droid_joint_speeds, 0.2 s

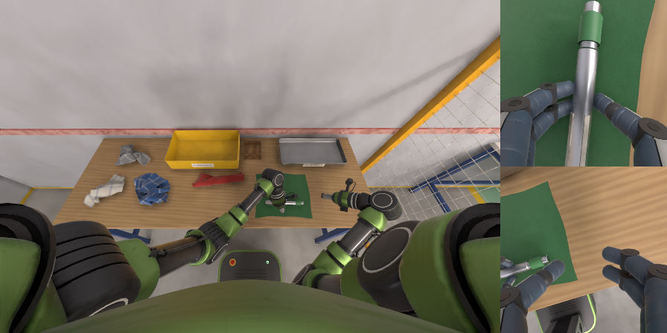R joints 47 -12 127 52 -114 72, 375 -372 161, 37 -4 -93, -24 -97 -5, 42, tips 0 -30 146, 12 29 147, -12 28 147. L joints -42 15 77 34 -103 37, 403 -177 33, 16 -36 -92, -99 0 -17, 18, tips 0 17 144, 12 -18 146, -12 -17 146. Torso joints 740. Base. Head 0 58. Camera 102 -2 881, 53 0 -85, 0 -100 0

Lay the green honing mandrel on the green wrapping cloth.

[0.00, 0.00, 0.00, 0.00, 0.00, 0.00, 0.67, 0.000, 0.000, 0.000, 0.000, 0.000, 0.000, 0.000, 0.000, 0.000, 0.01, -0.01, -0.07, 0.02, 0.10, -0.03, 0.98, 0.000, 0.000, 0.000, 0.000, 0.000, 0.000, 0.000, 0.000, 0.000, 0.000, 0.000, 0.000, 0.00, 0.00, 0.00]
